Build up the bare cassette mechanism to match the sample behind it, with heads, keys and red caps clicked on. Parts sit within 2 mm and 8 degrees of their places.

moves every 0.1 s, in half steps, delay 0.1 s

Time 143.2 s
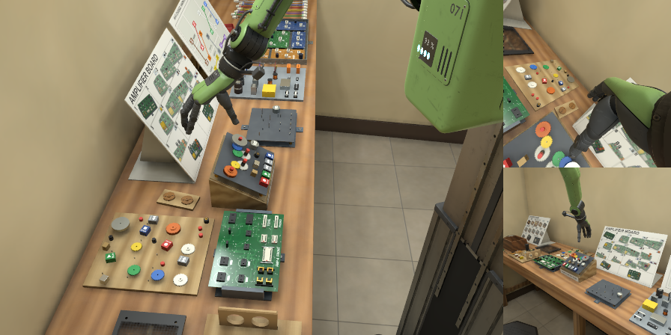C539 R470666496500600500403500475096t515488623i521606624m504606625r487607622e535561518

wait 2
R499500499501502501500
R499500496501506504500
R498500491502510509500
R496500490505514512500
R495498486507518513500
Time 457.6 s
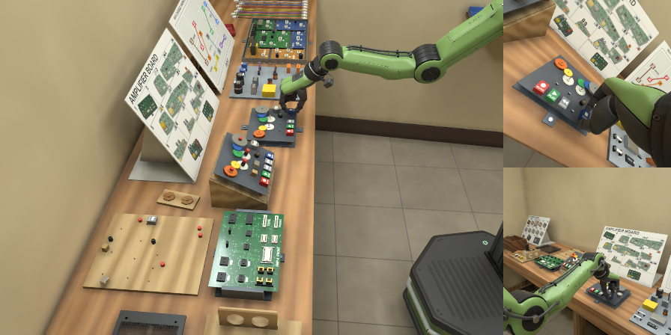C539 R526708576502599514401500512007t516533624i515565625m507545563r490543556e623668567

R502508501
R502508501
R500506500
hold
hold
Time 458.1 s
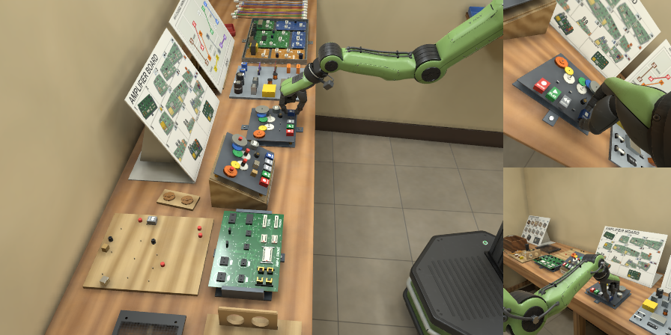C539 R526710576502599514401500512007t516533624i515565625m507545563r490543556e623668567

hold
R500500500
R500502500t500507498i501493498
Rt500502500i500498500
R500502500t500499500i500501500
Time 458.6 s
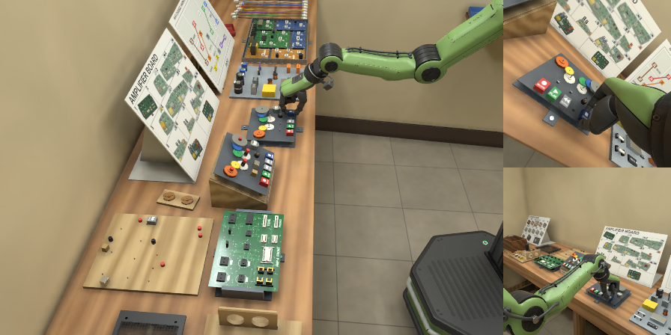C539 R526710576502599514401500512007t516533624i515565625m507545563r490543556e623668567

Rt500498500i500502500
Rt500497500i500503500
hold
Rt500497500i500501500m500500501r500500501
Rt500496500i500499500m500499505r500498505
Ri500499500m500498507r500497506
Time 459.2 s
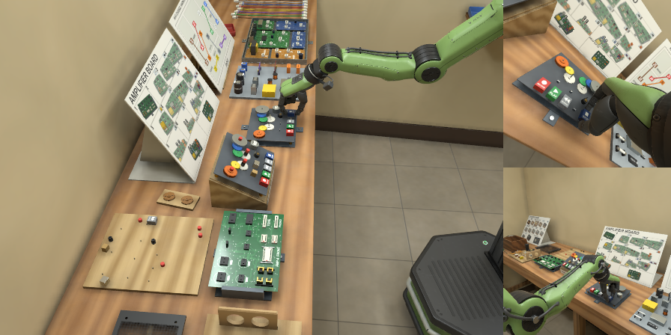C539 R526711576502599514401500512013t515528624i515569625m507545563r490543556e623668567

Rm500498508r500498507
Rm500498504r500499505
Rm500500502r500500504
Rm500501502
R500498500
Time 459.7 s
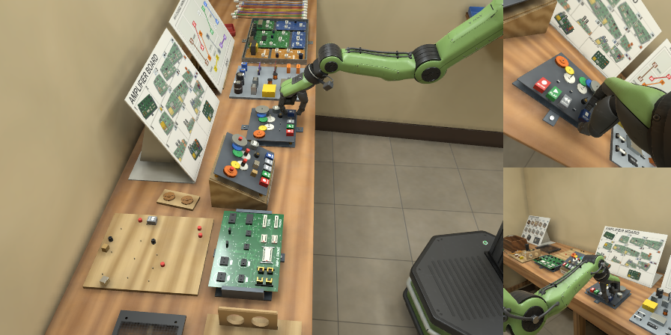C539 R526711576502599514401500512014t515526624i515568625m507542572r490540566e623668567

R500492500
R500486500m499501502
R500480500
R500480500t500504500i500496500
R500486500500502500500t500505500i500495500
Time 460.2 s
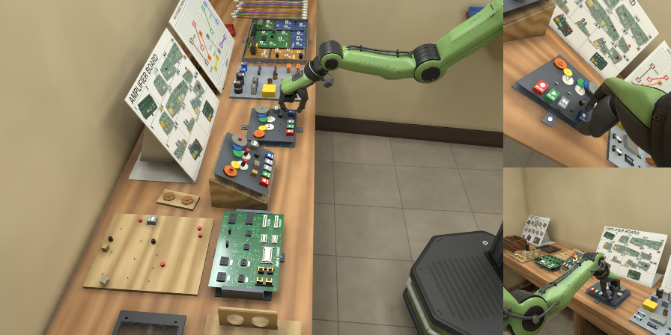C539 R526708576502599514401500513015t515526624i515568625m506543574r490540566e623667567

R500494500i500495500
R500498500t500504500i501495500
Rt500504500i501495500
Ri501495500
Rt499504500i500495500
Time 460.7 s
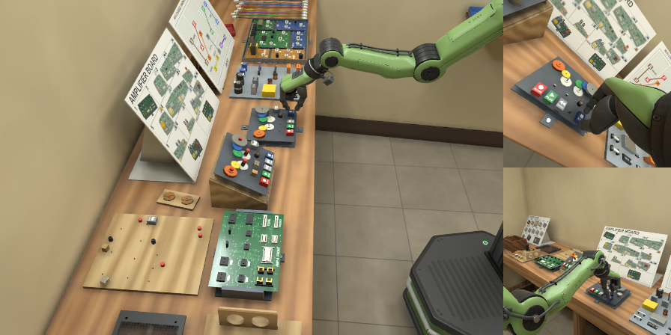C539 R526706576502599514401500513004t515533624i516560626m506544574r490540566e622667568

R497502497t499504500i500495500
R494504498500498500500t500504500i500495500
R496504499t500504500i500495500
R497504500t500504500i501495500
R500504500t500504500
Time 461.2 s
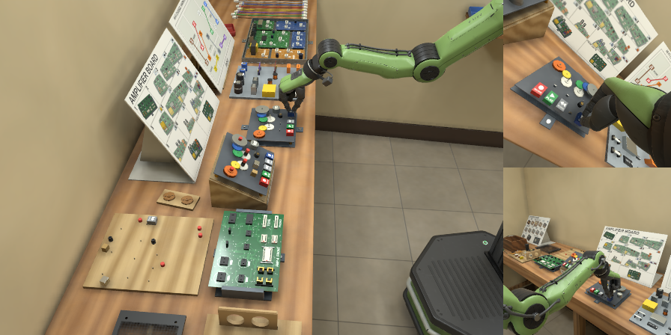C539 R525707576502599514401500513000t515538624i516554626m506544574r490540566e622667567

R500504500
R501508498t501506498i501493498m500500499r500500499
R501514498t501512496i501489496m500500497r500500497
R503518500t502513495i502488495
R503520500t501510497i501493497m500500497r500500497
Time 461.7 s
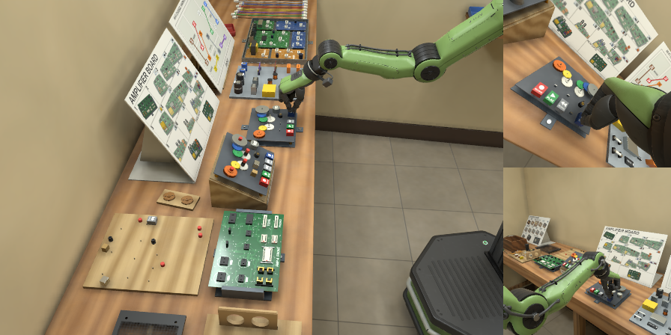C539 R525708575501599514401499512000t514540624i517549625m506544572r490540564e622667567

R504524501t503513496i502490496m501500497r500500497
R504526501t503516494i503486494m501500497
R503528502m500500497r500500497
Rm500500497r500501497
R505528497i496489495m500500497
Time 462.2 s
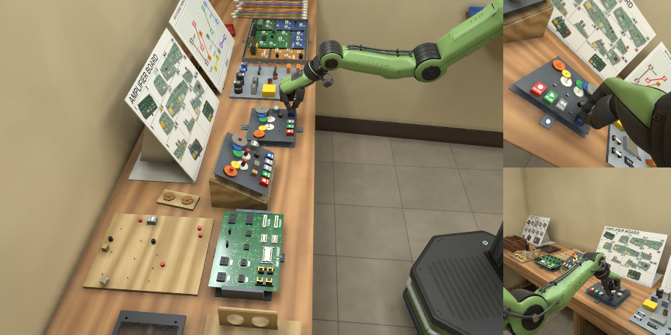C539 R525708576499599514401498513000t512547622i523544623m506544568r490541559e622667567

Rt504508497i496494497m500500497r500501498
Ri497494498m500500497r500501498
Ri500493497
R508522509t507499502i499502501m500501498r500501499
R507516511t508499502m500500502r500500502
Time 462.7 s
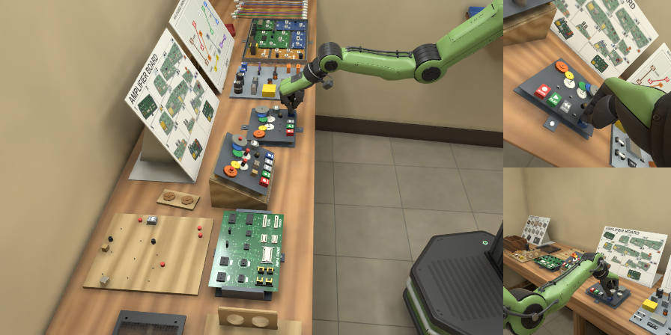C539 R525708574500599513401498512000t508547621i518542623m506544564r490542557e622667567

R506510512t507498502i499504502m500500505r500499504
R503504512t508495503i499507503m500499507r500498506
R501498511m500499506r500499506
R502490507t507497502m500500505
R500482503r500500503
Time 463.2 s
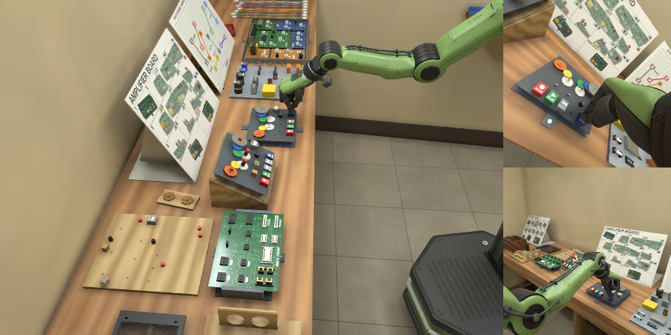C539 R525708576502599514401500513000t508545623i518546624m506543571r490541563e622667567

R500468500500502500500t507493502i498509503
R498454499t507485502i497517503m500500501
R498436499500502500500t507480502i497523503m500500501r500500501
R500422500500504500500t507481502i497521501
R500408500i499510499
